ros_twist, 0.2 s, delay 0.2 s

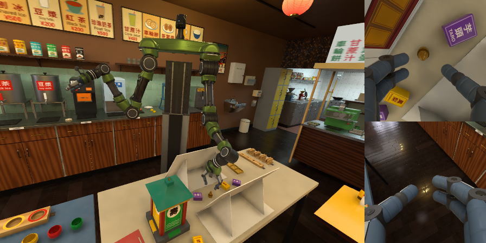R 268 -682 572, 9 -82 -56, -99 -10 0, 20, tips 0 -19 146, 12 18 146, -12 18 146. L 521 240 96, 1 0 -100, -48 -88 -1, 44, tips 0 31 145, 12 -30 147, -12 -30 147. Base. Camera 1263 14 722, -95 3 -31, 1 100 7

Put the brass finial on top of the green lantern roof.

right_twist: {linear: {x: 0.000, y: 0.000, z: 0.000}, angular: {x: 0.00, y: 0.00, z: 0.00}}
right_gripper: {position: 0.019}
right_thumb: {thumb_x: 0.000, thumb_y: 0.000, thumb_z: 0.000}
right_index: {index_x: 0.000, index_y: 0.000, index_z: 0.000}
right_middle: {middle_x: 0.000, middle_y: 0.000, middle_z: 0.000}
left_twist: {linear: {x: -0.001, y: 0.002, z: -0.006}, angular: {x: 0.00, y: 0.00, z: 0.00}}
left_gripper: {position: 0.044}
left_thumb: {thumb_x: 0.000, thumb_y: 0.000, thumb_z: 0.000}
left_index: {index_x: 0.000, index_y: 0.000, index_z: 0.000}
left_middle: {middle_x: 0.000, middle_y: 0.000, middle_z: 0.000}
cmd_vel: {linear: {x: 0.000, y: 0.000}, angular: {z: 0.00}}
